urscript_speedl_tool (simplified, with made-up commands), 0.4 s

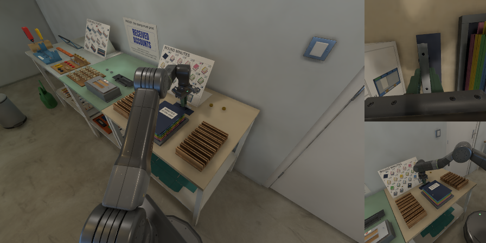R 10 647 803, 0 100 1, -63 1 -77, 17. Base. Head -44 45. Camera 1462, 0 71 70, 100 0 0

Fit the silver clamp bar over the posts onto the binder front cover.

speedl(in_tool([-0.002, 0.005, -0.139, -0.01, 0.01, 0.17]), a=5)
rq_move(254)
set_base([0.000, 0.000, 0.000])
set_head([0.00, 0.00])
